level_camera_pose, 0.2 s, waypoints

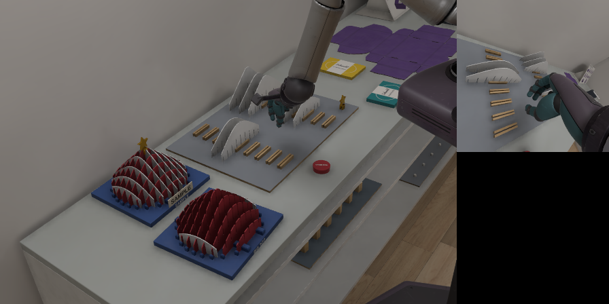R 82 857 1377, -3 98 19, -23 -19 95, 17, tips 15 31 124, 24 63 125, 6 63 125, -10 40 66, -21 39 60. Base. Camera 997, -4 57 82, 100 7 0
R520714594497598519477481595017t500500500i500500500m500500500r500500500l500500500 B500500500

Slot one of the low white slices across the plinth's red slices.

R528716609497598520459481589017r500500499
